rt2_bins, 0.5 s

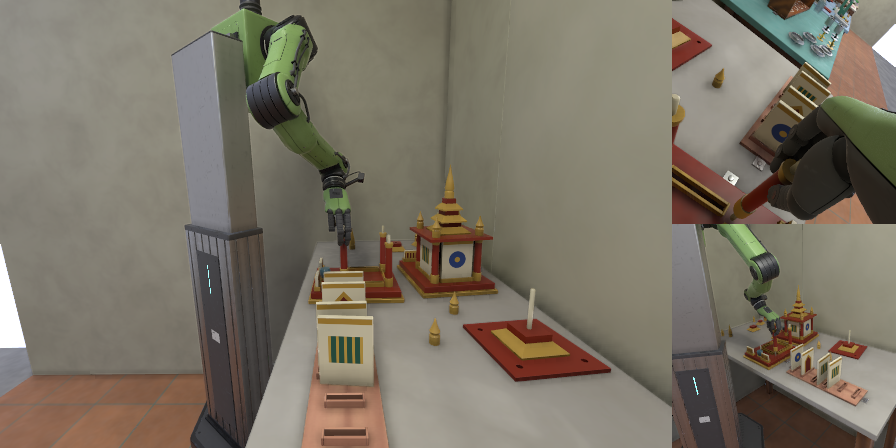R 27 -360 162, -2 -4 -100, -73 -68 4, 10, tips 15 35 124, 23 61 125, 6 60 125, -10 36 63. Base. Camera -572 -852 354, 74 64 -19, 65 -76 -3

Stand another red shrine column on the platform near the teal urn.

0 129 129 123 128 129 124 255 128 128 128 128 128 128 128 128 128 128 128 128 128 128 128
